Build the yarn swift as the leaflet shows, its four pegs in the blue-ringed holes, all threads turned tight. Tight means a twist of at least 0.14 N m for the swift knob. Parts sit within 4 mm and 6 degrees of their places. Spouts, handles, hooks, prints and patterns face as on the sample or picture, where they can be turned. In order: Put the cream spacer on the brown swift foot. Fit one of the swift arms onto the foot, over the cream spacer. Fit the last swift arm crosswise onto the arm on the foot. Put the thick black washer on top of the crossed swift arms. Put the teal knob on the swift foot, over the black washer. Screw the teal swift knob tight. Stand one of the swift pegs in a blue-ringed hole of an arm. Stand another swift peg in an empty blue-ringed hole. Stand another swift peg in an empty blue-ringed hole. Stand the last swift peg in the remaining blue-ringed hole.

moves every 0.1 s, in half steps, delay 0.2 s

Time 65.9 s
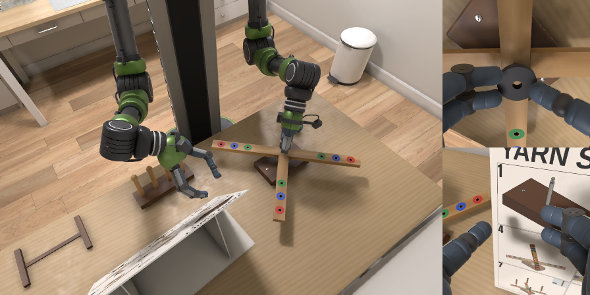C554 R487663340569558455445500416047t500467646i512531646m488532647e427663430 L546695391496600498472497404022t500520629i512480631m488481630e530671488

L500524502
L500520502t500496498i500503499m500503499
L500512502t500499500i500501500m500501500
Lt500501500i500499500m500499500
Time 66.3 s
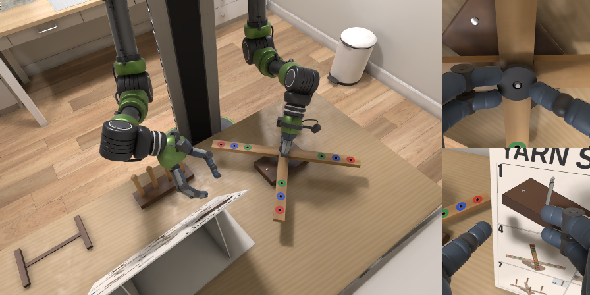C554 R486663340569558455445500416047t500467646i512531646m488532647e427663430 L546700391496600498472497404022t500520629i512480631m488481630e530671489

Lt500502500i500498500m500498500
Lt500504500i500496500m500496500
Lt500510500i500490500m500490500
hold
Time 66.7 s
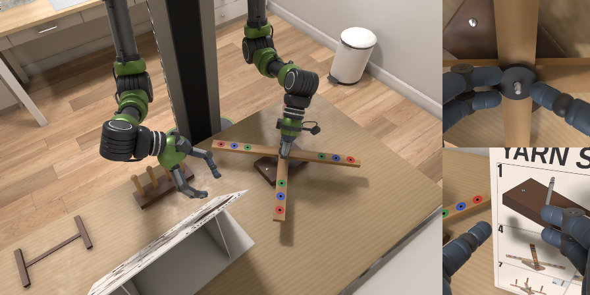C554 R486663340569558455445500416047t500467646i512531646m488532647e427663430 L546701391497600498472497404025t500521629i512479631m488480631e530671489

hold
hold
hold
hold
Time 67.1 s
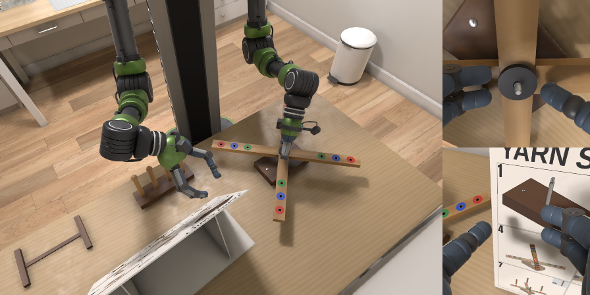C554 R486663340569558455445500416047t500467646i512531646m488532647e427663430 L546701391497600498472497404044t500531629i512470631m488470631e530671489

hold
L498480502
L498462502
L498450500
L500452500
L500466500
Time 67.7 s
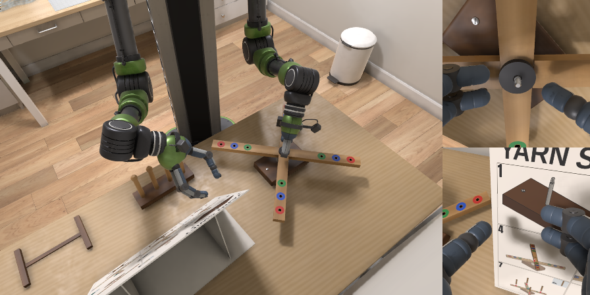C554 R486663340569558455445500416047t500467646i512531646m488532647e427663430 L545696391497600497472497404044t500531629i512470631m488470631e530671488

hold
hold
hold
hold
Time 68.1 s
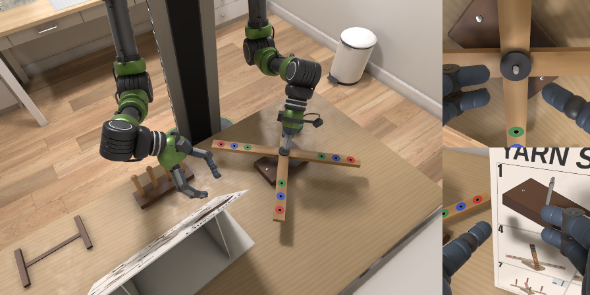C554 R486663340569558455445500416047t500467646i512531646m488532647e427663430 L546692391497600498472497404044t500531629i512470631m488470631e531670486

R500496502 L500496502
R500490502e500490500 L500488502e502490498
R500478502e500478500 L500476502e502478498
R500464502e500464500 L498464502e500464500
R501450504e500454500 L498452502e502454498
R499438504e501448496 L499440504e501448496
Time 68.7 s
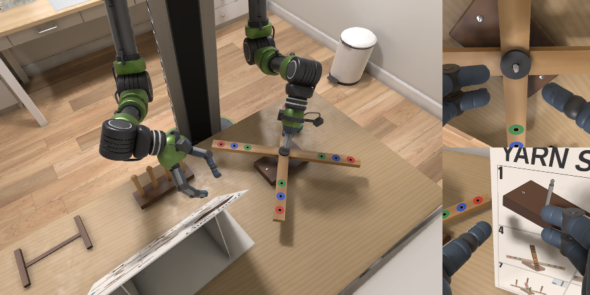C554 R487662340569557455445500416047t500467646i512531646m488532647e427662430 L546691391497600498472497404044t500531629i512470631m488470631e531669486

R498434502e501444496 L500436502e503446493
R500440502e501444496 L500440502e501446496
R500444502e500446498 L500444502e501446496
R500448502e500446500 L500446502e502446498
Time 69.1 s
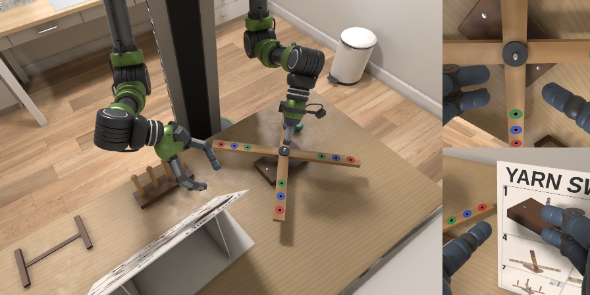C554 R486651340569557455445500416047t500467646i512531646m488532647e427651429 L545680391497600497472497404044t500531629i512470631m488470631e531659486

R498446502e500446498 L500446502e502446498
R498444502e500446498 L500444502e502446498
R500446502e500446498 L498446502e502446498
R500444502e500446498 L498444502e502446498
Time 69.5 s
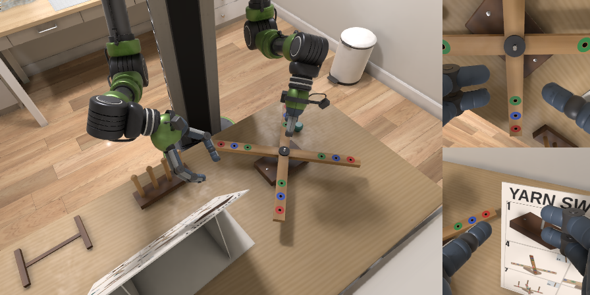C554 R487642340569557455445500416047t500467646i512531646m488532647e427642429 L546671391497600498472497404044t500531629i512470631m488470631e531650486

R500448502e500446500 L498448502e502446498
R500446502e500446500 L500448502e502446498
R498446502e500446500 L500448502e502446498
R498446502e500446500 L500446502e502446498
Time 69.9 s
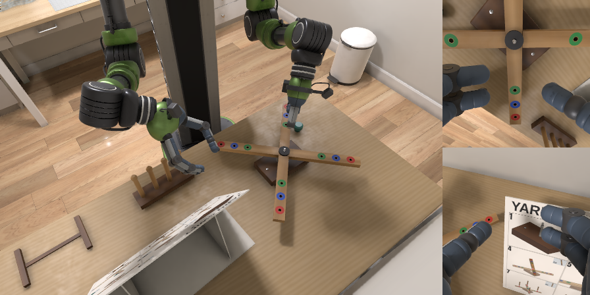C554 R487633340569557455445500416047t500467646i512531646m488532647e427633429 L545662391497600498472497404044t500531629i512470631m488470631e531641486

R498444502e500446498 L500444502e502446498
R501446504e500446500 L500446502e502446498
R501444504e502446498 L500444502e502446498
R501446504e500446498 L498446502e502446498
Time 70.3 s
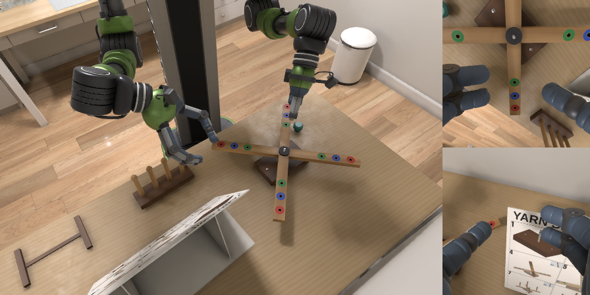C554 R486624340569557455445500416047t500467646i512531646m488532647e427624429 L546653391497600498472497404044t500531629i512470631m488470631e531632486

R500446502e500446498 L498446502e502446498
R500450502e500446500 L498452502e500446500
R500458502e500448502 L500460502e500448502
R498470502e500462502 L501472504e500460502
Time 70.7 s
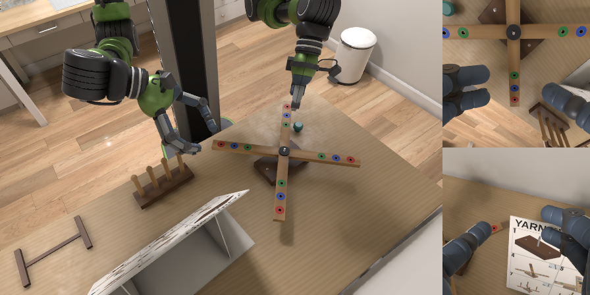C554 R487615340569558455445500416047t500467646i512531646m488532647e427615429 L545644391497600498472497404044t500531629i512470631m488470631e531623486

L501484504
hold
R500496502
hold
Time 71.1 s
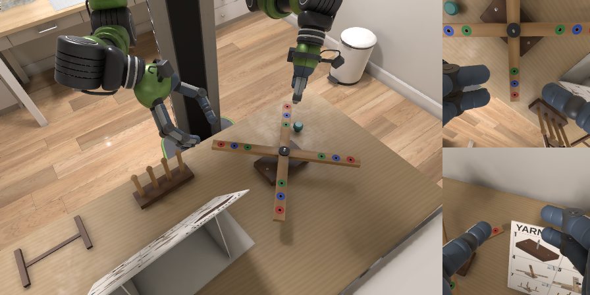C554 R486611340569558455445500416047t500467646i512531646m488532647e427610430 L546640391497600498472497404044t500531629i512470631m488470631e531618487

hold
L498496502
hold
L501506508t500501501
L507524517
L515550532t500501500
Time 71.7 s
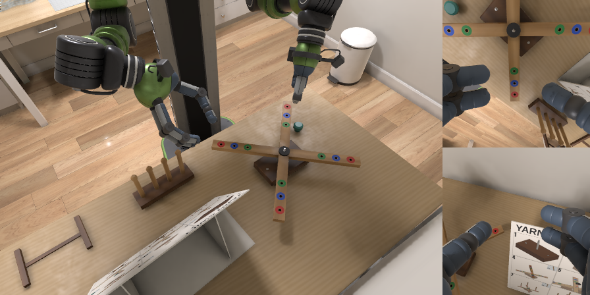C554 R487611340569558455445500416047t500467646i512531646m488532647e427610430 L545640391497600498472497404044t500531629i512470631m488470631e531618487

L524576549
L530598562502498500500
L534610570
L534614573502500498500
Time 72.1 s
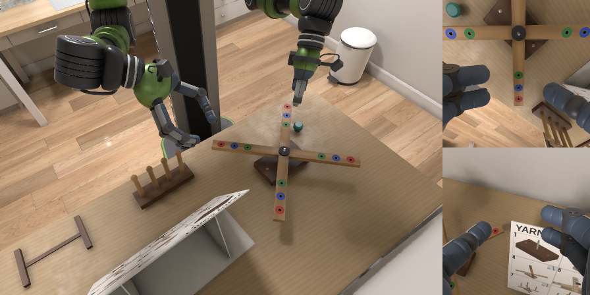C554 R487611340569558455445500416047t500467646i512531646m488532647e427610430 L548647395497600498472497404045t500532629i512470631m488470631e530619492

L534614573
L534614573
L534614573502500498500
L534614571
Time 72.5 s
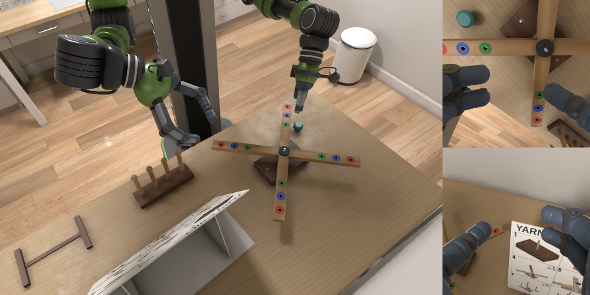C554 R487611340569558455445500416047t500467646i512531646m488532647e427610430 L554668408497600499472498404045t500532629i512470631m488470631e525620506

L532616570501498496500
L531616566
L528614562
L525600553
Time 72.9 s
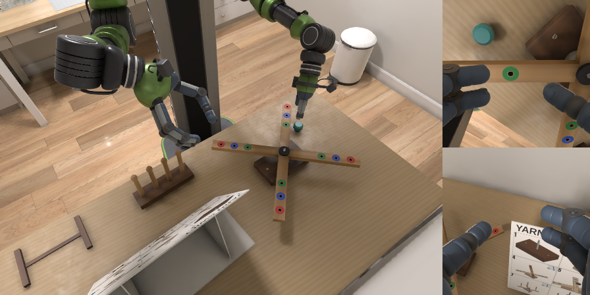C554 R487611340569558455445500416047t500467646i512531646m488532647e427610430 L560688420498600500472499404045t500532629i512470631m488470631e522620511

L517578542502500498500
L510550527
hold
L503508506
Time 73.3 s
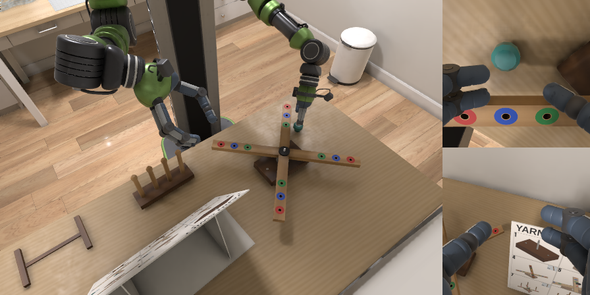C554 R487611340569558455445500416047t500467646i512531646m488532647e427610430 L564704428499600500472500404045t500532629i512470631m488470631e522620511

hold
L500498502
hold
L498502502
L500516502
L501530504
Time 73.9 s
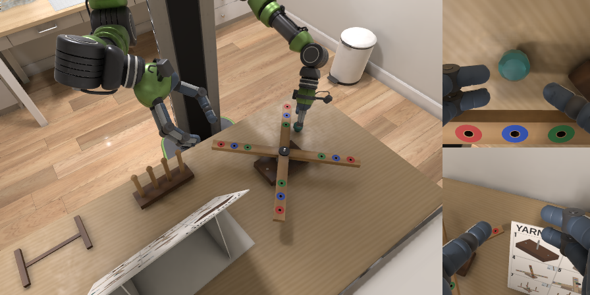C554 R487611340569558455445500416047t500467646i512531646m488532647e427610430 L565706429500600500472500404045t500532629i512470631m488470631e522620511

L503542504
L501544504t500497500i500502500m500502500
L500542502t500498499i500502499
L498536502t500497500i500502500
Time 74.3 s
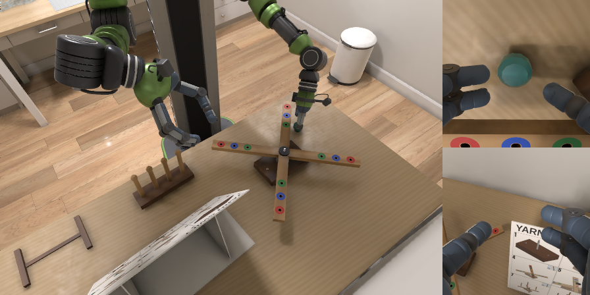C554 R487611340569558455445500416047t500467646i512531646m488532647e427610430 L565711429499600500472500404045t500532629i512470631m488470631e523620509

L500524502t500497499i500503499m500502499
Lt500500501i500501500m500501500
L500502502t500500501
Lt500497500i500504500m500504500
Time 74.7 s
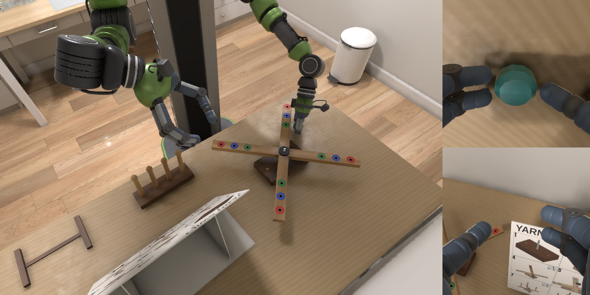C554 R487611340569558455445500416047t500467646i512531646m488532647e427610430 L565717429499600500472500404039t500528629i512473630m488472630e525620507

Lt500495500i500505500m500505500
Lt500495500i500505500m500505500
Lt500495500i500505500m500505500
Lt500500501i500500501m500505500
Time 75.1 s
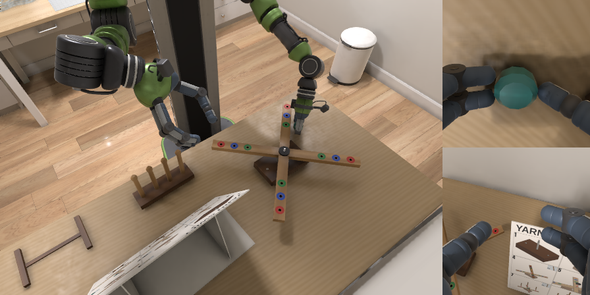C554 R487611340569558455445500416047t500467646i512531646m488532647e427610430 L565717429499600500472500404034t500526629i512475630m488475630e525620507

Lt500499500i500501500m500501500
Lt500496498i500503499m500501499
Lt500492496i500505498m500503498
Lt500491495i500507497m500506497
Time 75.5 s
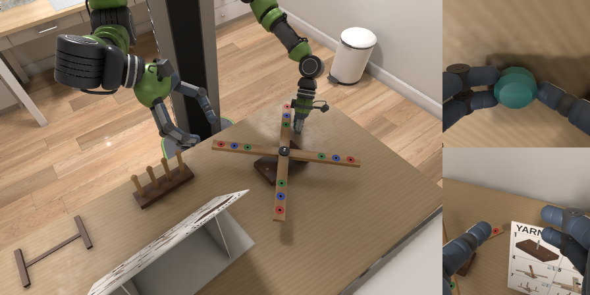C554 R487611340569558455445500416047t500467646i512531646m488532647e427610430 L565717429500600500472500404030t500524630i512477631m488478631e525620507

hold
Lt500492497i500507497m500507498
hold
hold
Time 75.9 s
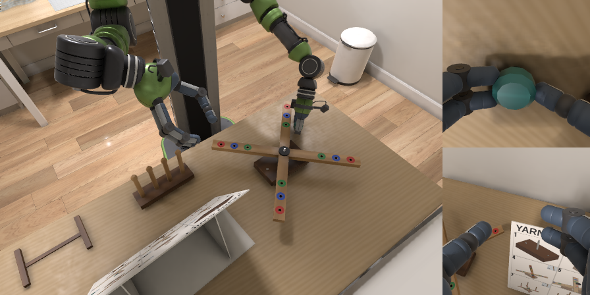C554 R487611340569558455445500416047t500467646i512531646m488532647e427610430 L565717429499600500472500404027t500522628i512478631m488478630e525620507

L500478500
L498454498
L494420489
L487398480
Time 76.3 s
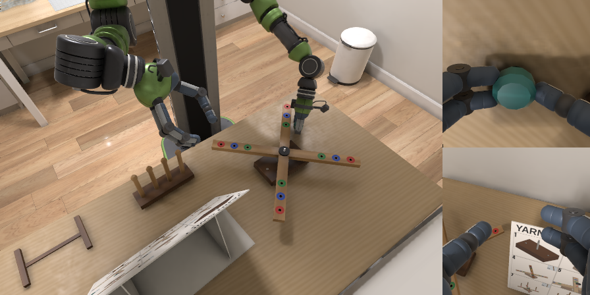C554 R487611340569558455445500416047t500467646i512531646m488532647e427610430 L565716429499600500472500404027t500522629i512478631m488479631e524620508

L480382465
L472380452
L463390435
L457406420
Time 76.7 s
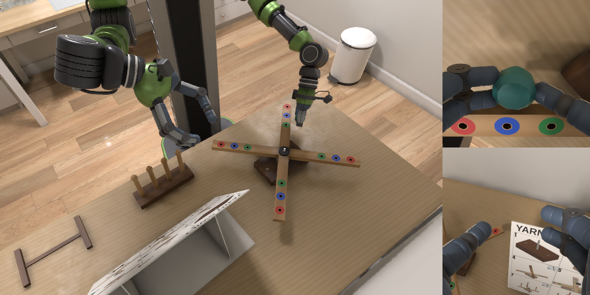C554 R487610340569557455445500416047t500467646i512531646m488532647e427610430 L563699425500600500472500404027t500522629i512478631m488479631e522620512

L450444405
L442480392
L439504388
L440506392
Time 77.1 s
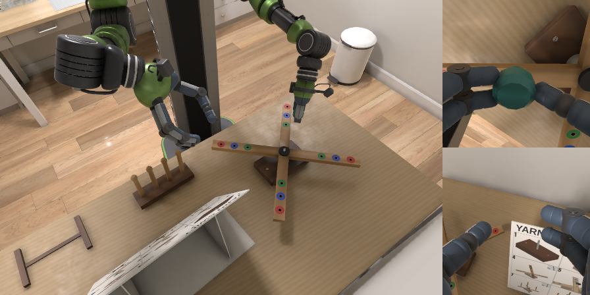C554 R487611340569558455445500416047t500467646i512531646m488532647e427610430 L556685411500600501472500404027t500522629i512478631m488479631e526620505

L451498413
L464490439
L480490467
hold
